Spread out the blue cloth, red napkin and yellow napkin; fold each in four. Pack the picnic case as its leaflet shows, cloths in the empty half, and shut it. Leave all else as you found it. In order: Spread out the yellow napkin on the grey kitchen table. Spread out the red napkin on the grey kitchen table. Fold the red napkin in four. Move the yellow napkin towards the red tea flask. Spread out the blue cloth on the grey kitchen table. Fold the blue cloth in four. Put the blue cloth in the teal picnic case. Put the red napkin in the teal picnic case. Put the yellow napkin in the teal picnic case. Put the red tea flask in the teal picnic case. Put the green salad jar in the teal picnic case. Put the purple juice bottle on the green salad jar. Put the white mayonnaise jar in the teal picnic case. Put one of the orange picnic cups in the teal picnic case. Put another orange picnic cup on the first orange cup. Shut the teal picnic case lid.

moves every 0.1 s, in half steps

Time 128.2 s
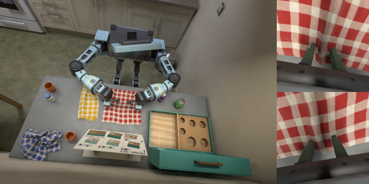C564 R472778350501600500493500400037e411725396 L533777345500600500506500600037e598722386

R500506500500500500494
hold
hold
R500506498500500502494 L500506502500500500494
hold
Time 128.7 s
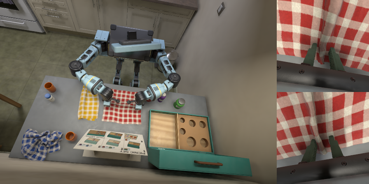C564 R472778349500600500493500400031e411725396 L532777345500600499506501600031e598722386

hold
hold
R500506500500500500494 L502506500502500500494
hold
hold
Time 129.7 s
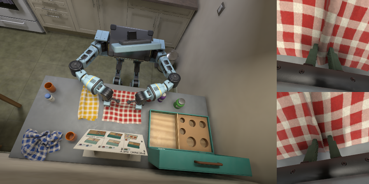C564 R472778349500600499493499400025e411725396 L533777345500600500506500600025e598722386

hold
hold
hold
hold
hold
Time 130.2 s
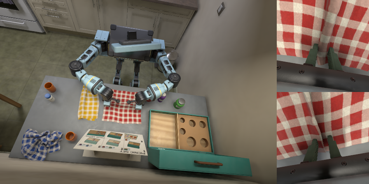C564 R472778349500600499493499400025e411725396 L533777345500600500506500600025e598722386

hold
hold
hold
hold
hold
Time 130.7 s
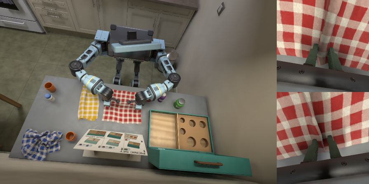C564 R472778349500600499493499400025e411725396 L533777345500600500506500600025e598722386

hold
hold
hold
hold
hold
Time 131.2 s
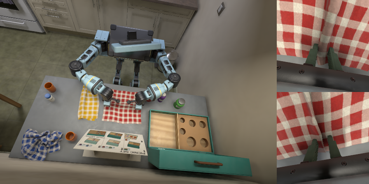C564 R472778349500600499493499400025e411725396 L533777345500600500506500600025e598722386

hold
hold
hold
hold
hold
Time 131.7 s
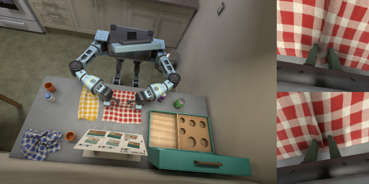C564 R472778349500600499493499400025e411725396 L533777345500600500506500600025e598722386

hold
hold
hold
hold
hold
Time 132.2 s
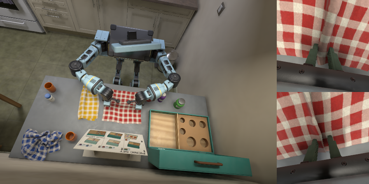C564 R472778349500600499493499400025e411725396 L533777345500600500506500600025e598722386

hold
hold
hold
hold
hold
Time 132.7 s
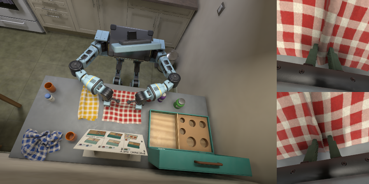C564 R472778349500600499493499400025e411725396 L533777345500600500506500600025e598722386

hold
hold
hold
hold
hold
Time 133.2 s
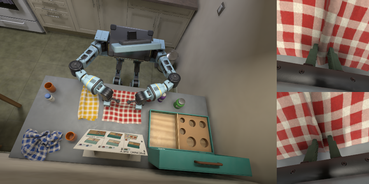C564 R472778349500600499493499400025e411725396 L533777345500600500506500600025e598722386

hold
hold
hold
hold
hold
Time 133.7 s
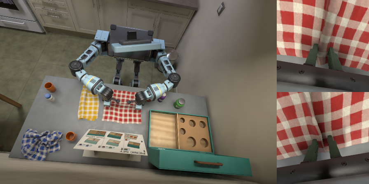C564 R472778349500600499493499400025e411725396 L533777345500600500506500600025e598722386

hold
hold
R500506500502500500494 L502506500502500500494
hold
hold
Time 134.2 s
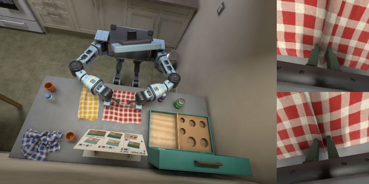C564 R472778349500600500493500400019e411725396 L533777345500600500506500600019e598722386

hold
R500506500500500500493 L500506500500500500494
hold
hold
hold
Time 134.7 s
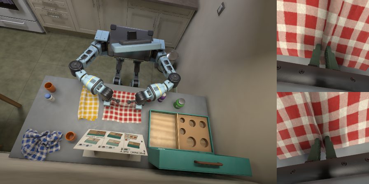C564 R472778349500600500493500400012e411725396 L533777345499600499506501600013e598722386

R500506500500500500494 L500506500502500500493
R500506500500500500494 L500506500502500500493
R498506498502500500495
L502508500
hold
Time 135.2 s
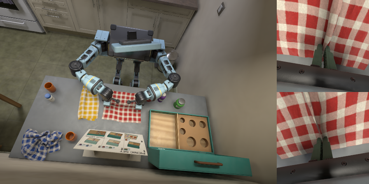C564 R472778349501600500493500400002e411725396 L532777345499600500506500600007e598722386

hold
hold
hold
hold
hold
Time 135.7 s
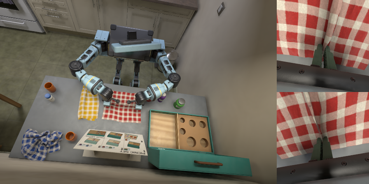C564 R472778349501600500493500400002e411725396 L532777345499600500506500600007e598722386

hold
hold
hold
hold
hold
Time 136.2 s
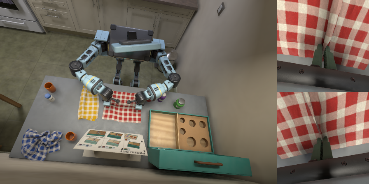C564 R472778349501600500493500400002e411725396 L532777345499600500506500600007e598722386

hold
hold
hold
hold
hold
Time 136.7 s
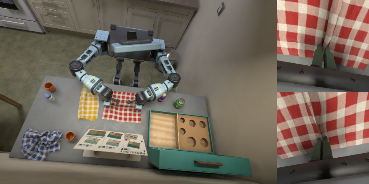C564 R472778349501600500493500400002e411725396 L532777345499600500506500600007e598722386

hold
hold
hold
hold
hold
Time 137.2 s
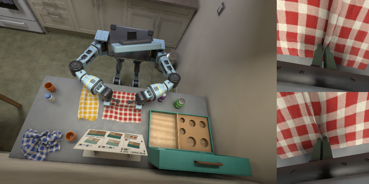C564 R472778349501600500493500400002e411725396 L532777345499600500506500600007e598722386

hold
hold
hold
hold
hold
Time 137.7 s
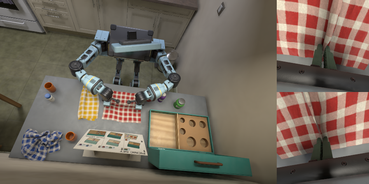C564 R472778349501600500493500400002e411725396 L532777345499600500506500600007e598722386

hold
hold
hold
hold
hold
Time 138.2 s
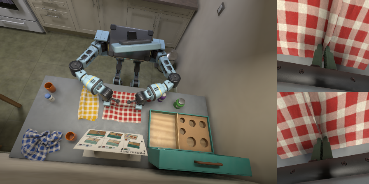C564 R472778349501600500493500400002e411725396 L532777345499600500506500600007e598722386

hold
hold
hold
hold
hold
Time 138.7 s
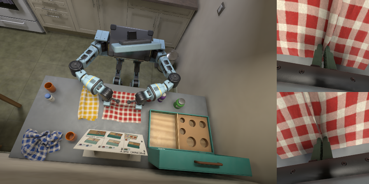C564 R472778349501600500493500400002e411725396 L532777345499600500506500600007e598722386

hold
hold
hold
hold
hold
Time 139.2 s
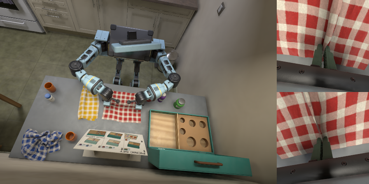C564 R472778349501600500493500400002e411725396 L532777345499600500506500600007e598722386

hold
hold
hold
hold
hold
